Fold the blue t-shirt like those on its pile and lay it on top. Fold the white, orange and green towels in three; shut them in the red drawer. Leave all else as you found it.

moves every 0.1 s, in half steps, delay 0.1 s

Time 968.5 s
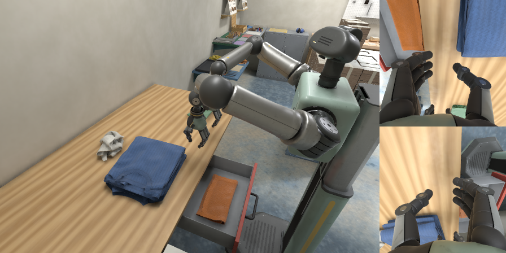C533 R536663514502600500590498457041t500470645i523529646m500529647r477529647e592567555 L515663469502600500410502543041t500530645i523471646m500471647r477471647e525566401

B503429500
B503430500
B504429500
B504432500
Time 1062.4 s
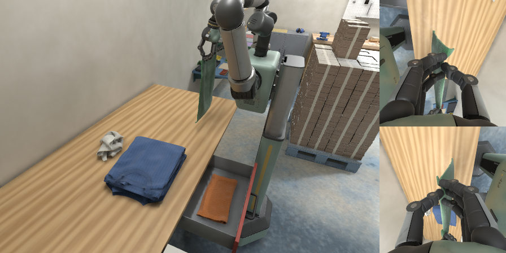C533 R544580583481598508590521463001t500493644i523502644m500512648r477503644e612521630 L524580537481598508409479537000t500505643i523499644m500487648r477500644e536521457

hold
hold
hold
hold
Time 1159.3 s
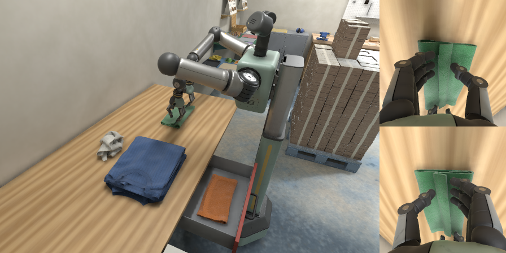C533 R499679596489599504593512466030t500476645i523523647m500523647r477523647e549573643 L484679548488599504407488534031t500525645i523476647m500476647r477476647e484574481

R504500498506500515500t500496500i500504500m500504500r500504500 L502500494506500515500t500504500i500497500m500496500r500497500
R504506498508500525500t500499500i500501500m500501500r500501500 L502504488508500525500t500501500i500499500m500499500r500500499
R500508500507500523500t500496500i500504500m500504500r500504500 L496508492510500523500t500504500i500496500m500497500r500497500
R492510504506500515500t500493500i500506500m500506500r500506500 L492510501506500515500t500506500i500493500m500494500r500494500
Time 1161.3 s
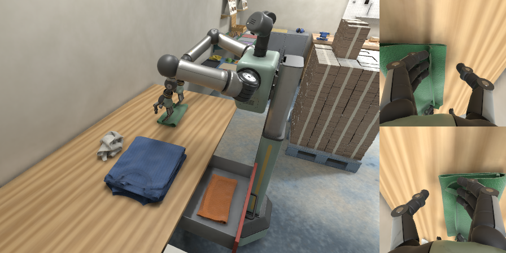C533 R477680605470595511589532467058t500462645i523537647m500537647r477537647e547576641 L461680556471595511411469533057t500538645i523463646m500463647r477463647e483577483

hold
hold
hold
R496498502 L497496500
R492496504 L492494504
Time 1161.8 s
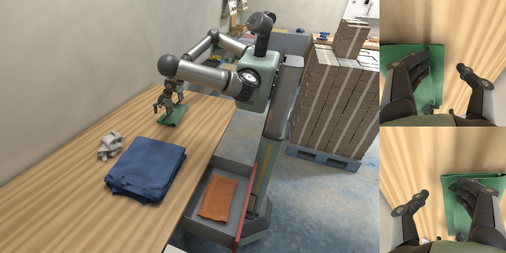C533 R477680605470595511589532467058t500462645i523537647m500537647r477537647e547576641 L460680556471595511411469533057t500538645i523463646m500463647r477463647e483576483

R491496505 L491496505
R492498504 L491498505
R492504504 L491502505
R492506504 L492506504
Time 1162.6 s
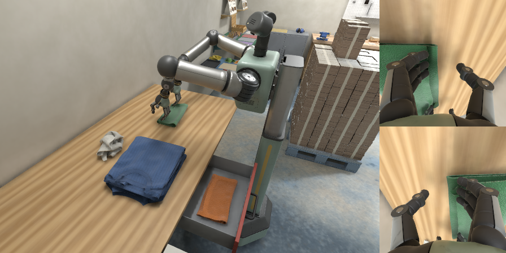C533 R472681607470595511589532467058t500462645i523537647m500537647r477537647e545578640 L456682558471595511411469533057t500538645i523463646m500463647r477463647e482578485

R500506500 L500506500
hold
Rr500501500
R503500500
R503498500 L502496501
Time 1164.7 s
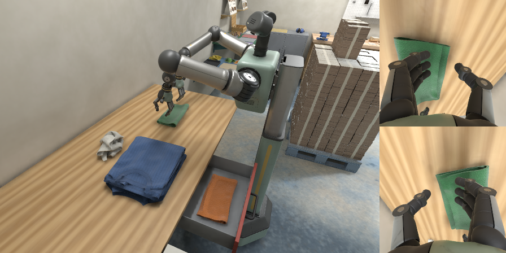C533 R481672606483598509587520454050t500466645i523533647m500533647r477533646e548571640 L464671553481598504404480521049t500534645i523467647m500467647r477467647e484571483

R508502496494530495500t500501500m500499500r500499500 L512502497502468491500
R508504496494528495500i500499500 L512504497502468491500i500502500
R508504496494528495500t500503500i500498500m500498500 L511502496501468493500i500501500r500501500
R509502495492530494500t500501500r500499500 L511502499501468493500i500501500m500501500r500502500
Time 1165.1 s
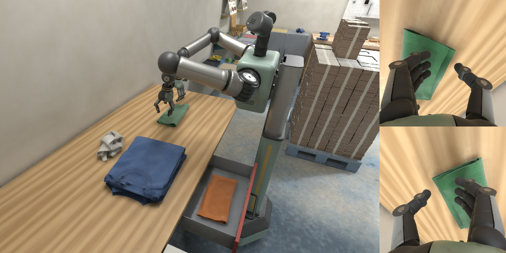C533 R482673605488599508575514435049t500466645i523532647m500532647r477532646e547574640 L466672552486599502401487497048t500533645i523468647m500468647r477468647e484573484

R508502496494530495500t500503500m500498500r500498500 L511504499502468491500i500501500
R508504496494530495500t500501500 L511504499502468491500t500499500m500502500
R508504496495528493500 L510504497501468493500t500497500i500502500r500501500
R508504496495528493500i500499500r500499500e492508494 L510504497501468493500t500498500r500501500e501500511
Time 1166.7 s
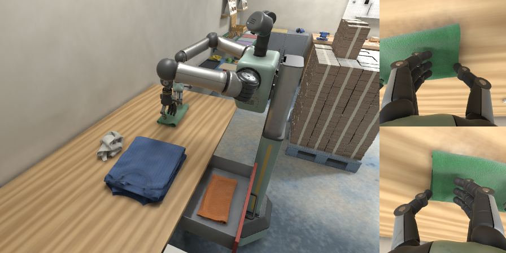C533 R487679601499600498493498400043t500469645i523530647m500530647r477530647e545582641 L472679553500600502448502414043t500531645i523470647m500470647r477470647e482581484

R503510493498532499500e497506498 L507512503501468498500
R503510493499530502500e497496495 L506510505500470500500
R504506495499516502500e498494496 L506504502500482500500
hold
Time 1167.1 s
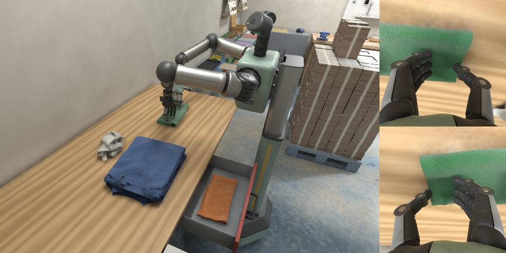C533 R487682599499600497471497404043t500469645i523530647m500530647r477530647e545583641 L473682554501600502470503405043t500531645i523470647m500470647r477470647e481584484

R503496500500500500500
R503498500
R503500500 L500500500
R502506497500502500500 L498506499
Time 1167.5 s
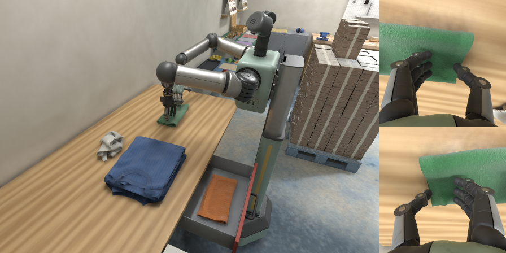C533 R487682599499600497471497404043t500469645i523530647m500530647r477530647e545583641 L473682554501600503470503405043t500531645i523470647m500470647r477470647e481584484

R502512494 L500512497500502500500
R501514493500502500500 L498514499
R501514493500502500500 L498514499502502501500
R501516493500502500500 L498514499502504501500
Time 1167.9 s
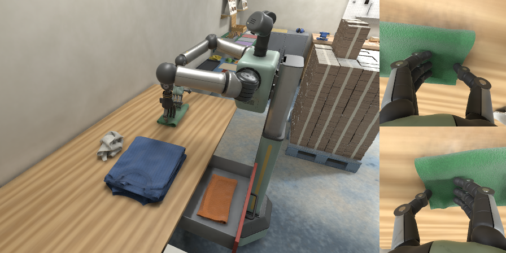C533 R487685598499600497469497405043t500469645i523530647m500530647r477530647e544584641 L473685554501600503469503405043t500531645i523470647m500470647r477470647e481585484

R501514493500502500500 L500514497
R501508496 L500508497
hold
L501504498r500501500
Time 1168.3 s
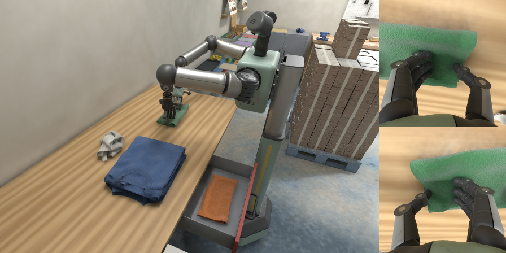C533 R487687597499600497468497405043t500469645i523529647m500529647r477529646e543586640 L472687554501600503468503405043t500531645i523470647m500470647r477470647e481587484

Rt500501500 Lt500501500i500501500
Rt500502500i500498500m500498500r500499500 Lt500498500i500502500m500502500r500502500
R502502497i500499500 L502502501i500501500r500501500
R501502496t500507498i500496499m500496499r500497499 L502502504t500493498i500504499m500504499r500504499
R499504494t500512497i500494499m500494499r500494499 L502502504t500488497i500506499m500507499r500506499
R501502493t500513497i500494499m500493499 L502502504t500487497i500507499m500507499r500507499
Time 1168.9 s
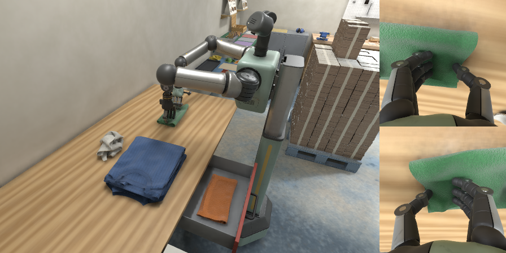C533 R487687597499600497468497405037t500471644i523526646m500526646r477526646e543586639 L472687554501600503468503405038t500528644i523472646m500473646r477473646e481587485

R501502493t500511498i500494499m500494499r500495500 L505502504t500489497i500506499m500506499r500506499
R501502496t500509498i500495499m500494499r500495500 L505502504t500491498i500506499m500506499r500506499
R501502496t500507499i500495500m500494499r500495500 L505502504t500493499i500506499m500506499r500506499
R501500496t500506499i500495500m500494500r500495500 L505500504m500506499
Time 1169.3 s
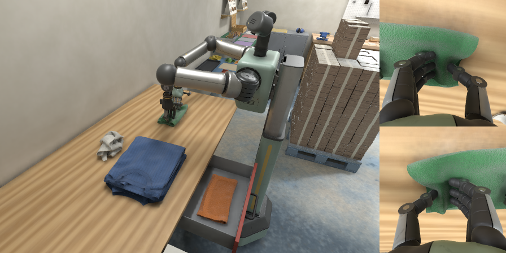C533 R486687595499600497468497405021t500482642i523520645m500521645r477521645e542587638 L473687555501600503468504405021t500517642i523478645m500478646r477479645e481587485

R501500496t500505499i500495500r500495500 L503500502t500495499i500505499m500505499r500505499
R501502496t500505499i500495499m500495499r500495499 L503502502t500495499i500505500m500505499r500504500
R501502496t500505499i500495499m500495499r500495499 L503502505m500505499r500504500
Rt500505499m500495499 L503500505i500504500r500504500
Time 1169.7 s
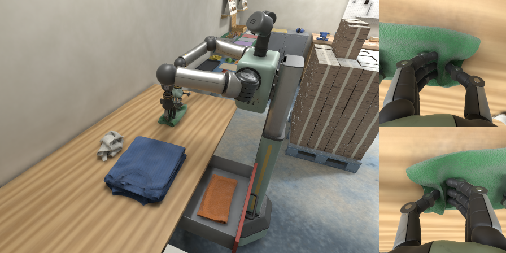C533 R486687594499600497468497405012t500487641i523516645m500516645r477516645e542587638 L473687556501600503468503405014t500513642i523482645m500482645r477483645e481587486

R501502498i500496500r500497500 Lt500495499i500504500m500505500
Rt500504499m500496499r500497500 Lr500503500
R503500500t500504499i500497500m500496499r500497500 Lt500494499i500504500m500505500
Rt500504499i500497499m500495499 Lt500494498i500504499m500505499r500503500
Rt500505499r500497499 Lt500493498i500504499m500506499
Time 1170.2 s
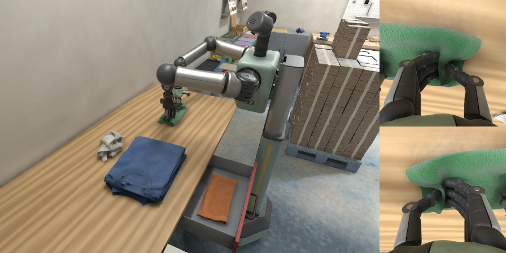C533 R486687594499600497468497405006t500490641i523512645m500513645r477513645e541587637 L473687557501600503468503405010t500512642i523485645m500485646r477487645e481587487

Ri500497499 Li500504499r500504499
Ri500497500m500495499 Li500504499
Ri500496500r500497500 Lt500493497i500504499m500506498
Rt500505499m500494499 Li500504499
Ri500496499r500496500
Rt500506498i500496499m500494498
Ri500495499m500493498r500496499
Rr500496499
Rt500506498
Rm500493498
Rt500507497i500495498r500496499
Rm500492498
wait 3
R503502505
R505502507t500505498i500497499m500494498r500498499
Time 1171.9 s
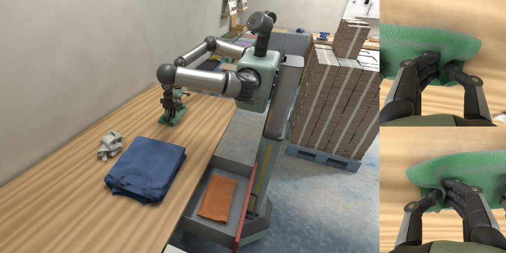C533 R486687593499600497468497405004t500491643i523510646m500512647r477509645e541587637 L473687557501600503468504405009t500512642i523486645m500485646r477488645e481587487

Rt500498501i500501500m500499499r500502500
R505502507t500494502i500504501m500502500r500505501
R504502508t500494502
Rt500491502i500506501m500504500r500507502
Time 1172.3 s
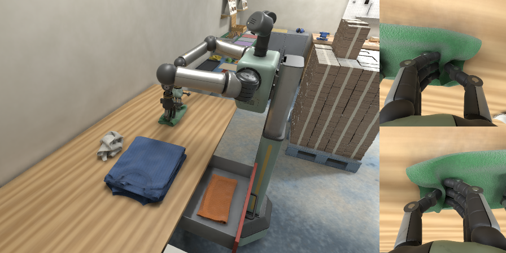C533 R486687594499600497468497405007t500489643i523512646m500514647r477511646e542587638 L473687557501600503468504405009t500512642i523486645m500485646r477488645e481587487

R503502505503500500500i500504501m500502500
Rt500490501i500507500m500505499r500509501
R503502502t500493501i500504500m500502500r500506501
R503502505t500490501i500508500m500506500r500509500
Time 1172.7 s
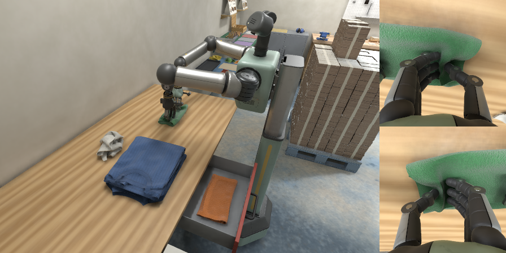C533 R486687595499600498468498405017t500482645i523516647m500517646r477516647e542586638 L473687557501600503468503405009t500512642i523487645m500485646r477488645e481587487

hold
R503502505t500489500i500509500m500508500r500511500
Rt500492500
R505502504t500490500i500509500m500508500r500510500
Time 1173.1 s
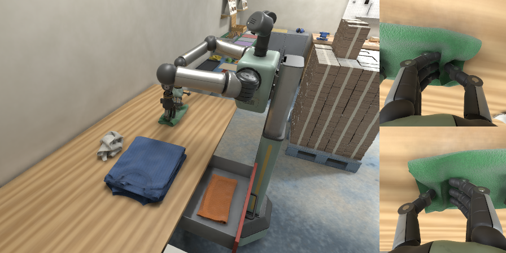C533 R486687596499600498468498405029t500475645i523522646m500522646r477522646e542586638 L473687557501600503468503405009t500512642i523487645m500486646r477488645e481587487

R505502504t500491501i500509501m500508501r500509501
R503502505t500490501i500509501m500509501r500509501
R503502505t500490500i500510501m500509500r500509501
R505502504m500508500r500508501
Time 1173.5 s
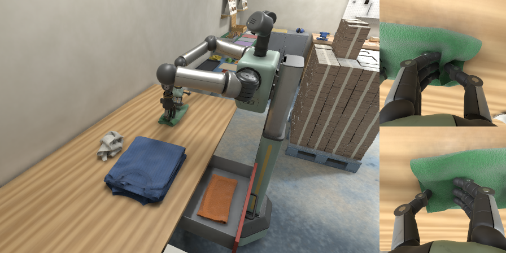C533 R487687597499600498468498405042t500469645i523529646m500528646r477530646e543586639 L473687557501600503468503405008t500512642i523487645m500486646r477488645e481587487

R505502504t500491500i500509501m500508500r500508501
R503502505i500507500
R505504507t500495500m500505500r500505500
R503504505497500500500t500501500i500499500m500499501r500499500
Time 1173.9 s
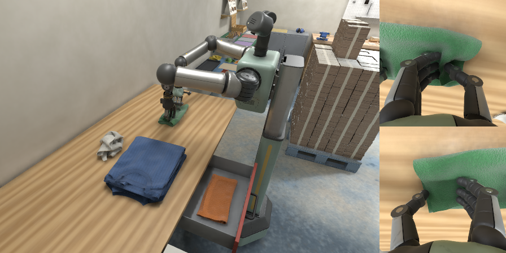C533 R487687598499600498468498405055t500462645i523536647m500535646r477536647e543586640 L473687557501600503468503405008t500512642i523487645m500486646r477488645e481587487

R505504504t500504500
R506504505497500500500t500509499i500494500m500495500r500494499
R505504507497500500500t500513498i500493499m500493499r500492499
Rt500510498
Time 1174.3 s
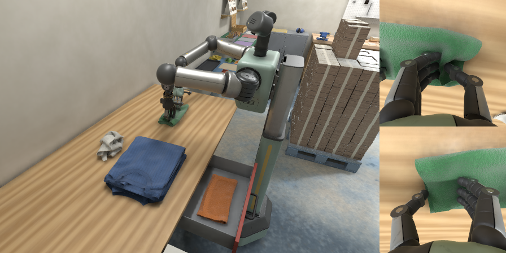C533 R487687599498600496468495405056t500462645i523537646m500536647r477537647e545587642 L473687557501600503468503405008t500512642i523488645m500486646r477488645e481587487

Rt500505500i500495500
Ri500495500m500495500r500496500
Rt500499501m500496500
hold
Rt500498500
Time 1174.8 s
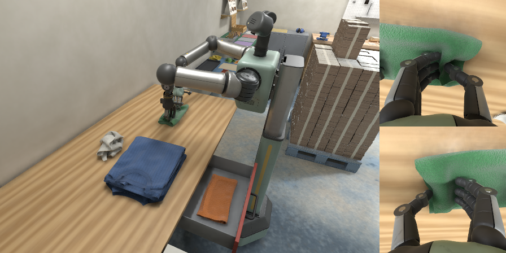C533 R487687599498600494468494405045t500470644i523533646m500533646r477532646e545587642 L473687557501600504468504405008t500512642i523487645m500486646r477488645e481587487

Ri500497500
hold
Rt500498501
Rm500498500r500498500
R505500504507500498500i500498500r500499500
R503496502512500497500t500499500m500499500
R502498501511502496500t500496500i500501500m500502500r500502500
R502500501504502498500t500496500i500501500r500503500
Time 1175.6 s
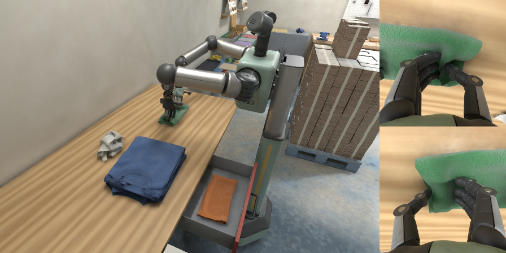C533 R487687599499600498468498405048t500468645i523534647m500533646r477532646e544586640 L473687557501600503468503405008t500512642i523487645m500486646r477488645e481587487

R503504502496500502500i500502500m500502500
R505508504490498503500t500500501i500500499m500501500r500501501
R503506502490500503500t500503500i500499500m500499500r500499500
R502504497t500508499i500495500m500496500r500496500
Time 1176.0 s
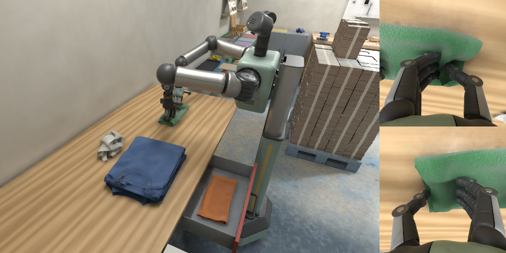C533 R487687599498600496468496405053t500464645i523535646m500535646r477534646e544587642 L473687557501600503468503405008t500512642i523487645m500486646r477488645e481587487

R502504494t500512497i500493499m500493499r500494499
Rt500513497i500492499m500492499r500493499
R502504497500500500500t500512497i500492499m500493499r500493499
R502502497i500493500m500493500r500493500
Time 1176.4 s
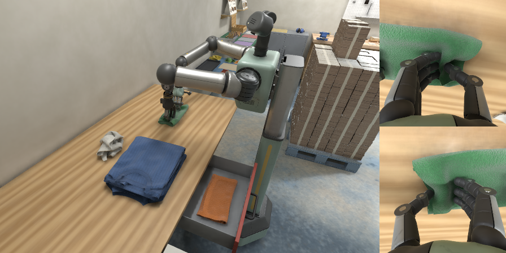C533 R487687598498600493468493406038t500474643i523530646m500530646r477529646e545588642 L473687557501600503468503405008t500512642i523487645m500486646r477488645e481587487

R501502498500500500500t500507499i500493500m500493500r500493500
R501502498t500505500i500493500m500493500r500494500
R503502500t500505499i500493499m500493499r500494499
R503504500500500500500t500504500i500493499m500494499r500494499
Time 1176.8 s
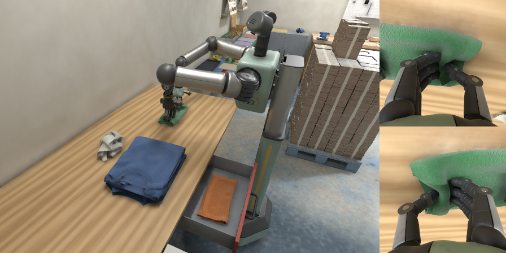C533 R486687596497600492468492406024t500482642i523525646m500524646r477524646e545588642 L473687557501600503468504405008t500512642i523487645m500486646r477488645e481587487

R503504500t500505499i500493499m500494499r500494499
R503502500m500494499
R501502498t500504499i500494499m500494499r500495500
R501502498504500498500t500504499i500494499
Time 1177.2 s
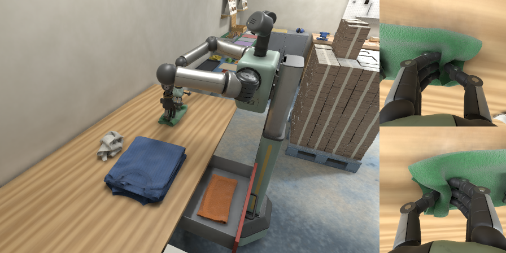C533 R486687596497600492468491406017t500486641i523521646m500520645r477519645e545588642 L473687557501600503468504405008t500512642i523487645m500486646r477488645e481587487

R501502498i500494499m500495499r500496500
R502502497t500504499m500495499r500496499
R502502497t500504499i500495499m500495499e495494491
R502502497t500505499r500497499e495494491
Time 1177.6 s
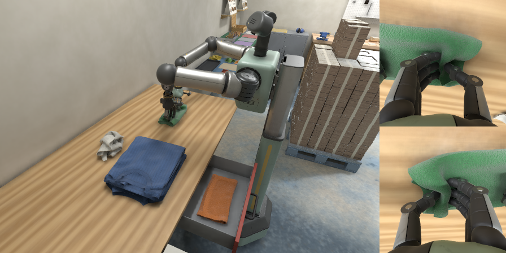C533 R486687595497600493468493406013t500487641i523518645m500518645r477516645e544588640 L473687557501600503468504405008t500512642i523487645m500486646r477488645e481587487

Ri500496499m500495499e495502491
R503502500501500498500i500496499r500497500
Rt500505499
Ri500496499m500495499r500497500
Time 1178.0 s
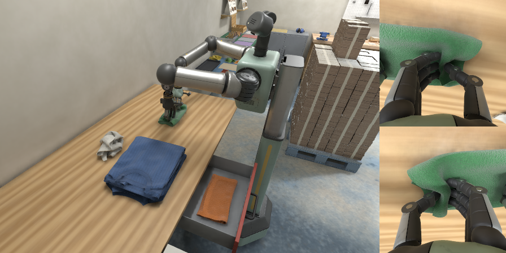C533 R486687594498600494468493406012t500488642i523516645m500517645r477515645e543587639 L473687557501600503468503405008t500512642i523487645m500486646r477488645e481587487

hold
Rt500506498i500495499m500494499r500497499
Rr500496499
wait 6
Ri500495499
hold
hold
R502488501t500507498 L502488497
R503476500 L502474497
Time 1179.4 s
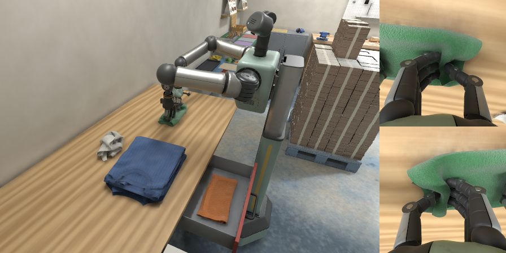C533 R486687594498600494468493406011t500488642i523515646m500516646r477513645e543587639 L473686557501600503468503405008t500511642i523487645m500486646r477488645e481587487

R504470501502502501500m500494499 L503468500500502500500t500493498r500502500
R506466499502504501500i500495499r500497500 L503466500500504500500
R510466497501504498500m500493498 L505468497499506502500i500503500r500502500e507466508
R511468496501506498500t500507497r500496499 L507470498500506500500m500506498e508460509
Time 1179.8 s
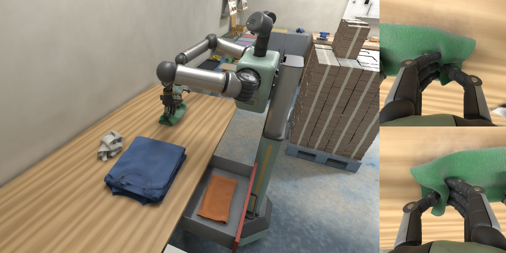C533 R486681594498600494466494406010t500489643i523514646m500516647r477513645e544584640 L473680557501600503466503406007t500510642i523488645m500486646r477489645e481584486

R515470494t500508497m500493498r500496499 L508470496498506499500t500493497i500504499m500507498r500503499e508466506
R518472494500506500500i500495498 L509472495498506499500
R519474492500506500500e506476499 L511474496500506500500
R519476492503506500500m500492498r500496499e505466494 L510476497
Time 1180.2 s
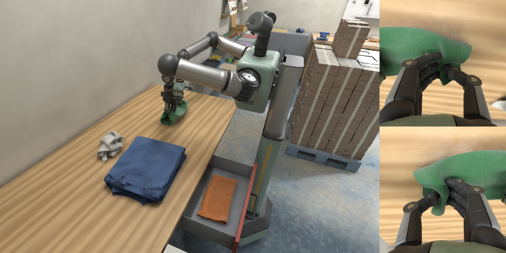C533 R489674593498600495462494408009t500489643i523513646m500516647r477512645e545580641 L475674556501600503462503408007t500510642i523489645m500486646r477490645e483576486

R514486496e502478494 L507486498500502500500
hold
hold
hold
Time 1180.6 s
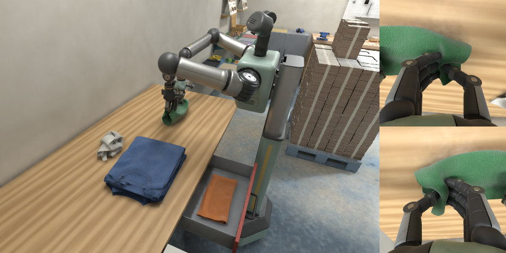C533 R491672592498600496460495408009t500489643i523513646m500516647r477511645e546575640 L476671556501600503460503408006t500510642i523489645m500486646r477490645e483574485

R503498500
hold
L504496498
R504498498
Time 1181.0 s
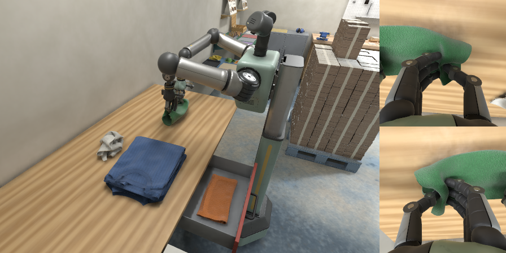C533 R491672592498600496460495408009t500489643i523513646m500516647r477511646e546575640 L476671556501600503460503408006t500510642i523489645m500486646r477490645e483575485

hold
hold
hold
R517480495 L518482494
R532464492 L532466489
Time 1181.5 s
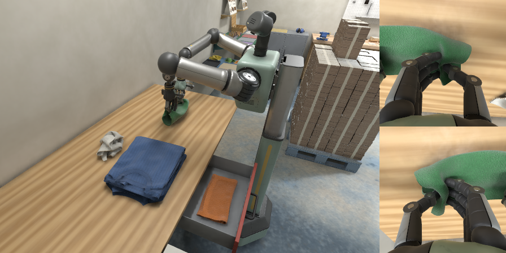C533 R491672592498600496460495408009t500489643i523513646m500516647r477511645e546575640 L476671556501600503460503408006t500510642i523489645m500486646r477490645e483574485

R542462490 L541462487e510470488
R546470488e519472508 L547468486e513462493
R547478486e519464505 L548476485e511472493
R550484486e518472507 L548484485
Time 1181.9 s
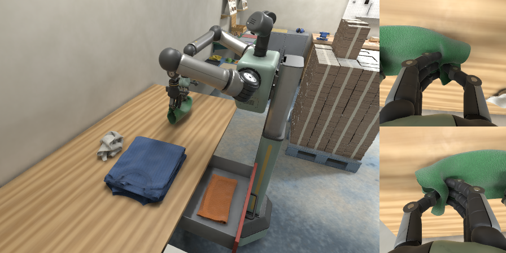C533 R499665589498600496460495408009t500489643i523513646m500516647r477511646e550570643 L484664553501600503460503408006t500510642i523489645m500486646r477490645e485568482

R552490486 L549490483
R552492486 L552492483
R552492486 L554492484
R550494486 L550494486
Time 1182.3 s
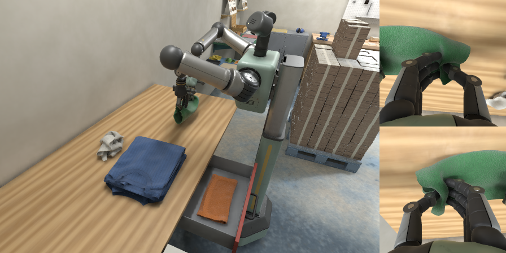C533 R510663586498600496460495408009t500489643i523513646m500516647r477511646e554566645 L495662550501600503460503408006t500510642i523489645m500486646r477490645e486566479

R532498492 L530496491
R510498497
L501500498
hold
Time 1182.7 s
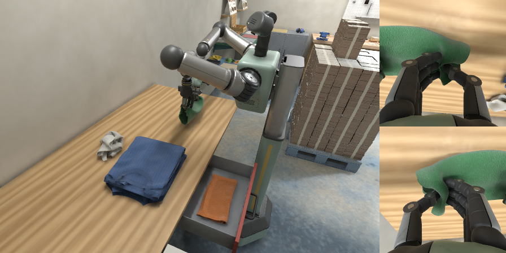C533 R517662584498600496460495408009t500489643i523513646m500516647r477511646e556566646 L501661548501600503460503408006t500510642i523489645m500486646r477490645e487566478

hold
L503498500
B498501500
B491503500
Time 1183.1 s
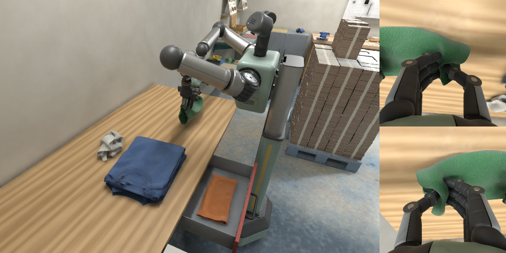C533 R517662584498600496460495408009t500489643i523513646m500516647r477511646e555566646 L501661548502600503460503408006t500510642i523489645m500486646r477490645e486566478

B480506500
B468509500
R511494493 B458512499
B450515499
